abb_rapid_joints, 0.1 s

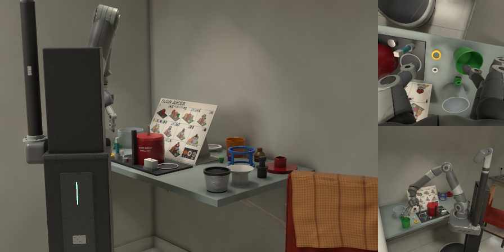R joints 33 25 36 111 -35 58 -47, 553 -22 893, 0 0 -100, 72 70 0, 106, tips 0 -65 176, 30 121 160, 0 63 178, -30 125 157. Torso joints 674. Base. Camera -1870 -289 1317, 98 -6 -17, -6 -100 -1
MoveAbsJ [32.7,25.2,36.1,111.1,-34.7,58.4,-46.5], vmax, fine, tool0;
g_MoveTo 105.6;
Set_thumb [0.0,-65.4,175.7];
Set_index [30.3,121.2,160.1];
Set_middle [0.0,63.5,177.9];
Set_ring [-30.3,124.6,156.9];
Set_torso [673.6];
Set_base [0.0,0.0,0.0];

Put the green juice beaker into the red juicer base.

MoveAbsJ [29.3,28.2,35.5,106.9,-36.7,60.2,-45.8], vmax, fine, tool0;
g_MoveTo 106.4;
Set_thumb [0.0,-66.1,175.5];
Set_index [30.3,124.9,156.5];
Set_middle [0.0,64.2,177.8];
Set_ring [-30.3,124.2,157.3];
